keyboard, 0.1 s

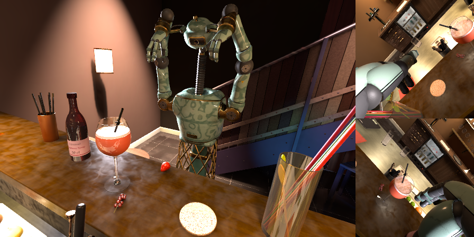R -79 -9 712, 0 100 0, -39 0 -92, 81, tips 13 -10 103, 18 89 104, 3 90 105. L 134 -9 626, 0 100 0, 39 0 92, 0, tips 54 -80 67, 20 -68 88, 4 -71 93. Camera 388, 1 31 95, 100 -5 0

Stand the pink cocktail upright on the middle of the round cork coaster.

L> a7 f7 s7 j1
